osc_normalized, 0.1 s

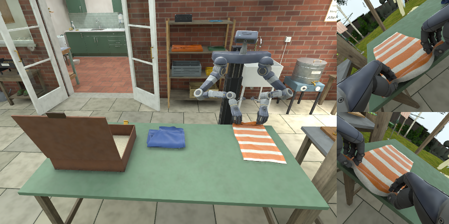R 479 -81 837, 6 15 -99, 99 14 9, 5, tips 16 39 123, 22 59 125, 4 59 125, -12 54 122, -28 56 110. L 480 81 838, 6 -15 -99, -98 17 -8, 4, tips 16 -40 123, 21 -58 125, 5 -59 126, -13 -52 122, -28 -54 110. Base. Camera 1811 -606 1744, -85 -5 -52, -5 100 -2

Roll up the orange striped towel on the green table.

[0.022, 0.002, 0.009, 0.006, 0.106, 0.000, 1.00, 0.000, 0.000, 0.000, 0.000, 0.000, 0.000, 0.000, 0.000, 0.000, 0.000, 0.000, 0.000, 0.000, 0.000, 0.000, 0.022, -0.001, 0.009, 0.004, 0.107, -0.001, 1.00, -0.002, -0.006, -0.001, 0.000, 0.000, 0.000, 0.000, 0.000, 0.000, 0.000, 0.000, 0.000, 0.000, 0.000, 0.000, 0.000, 0.000, 0.000]
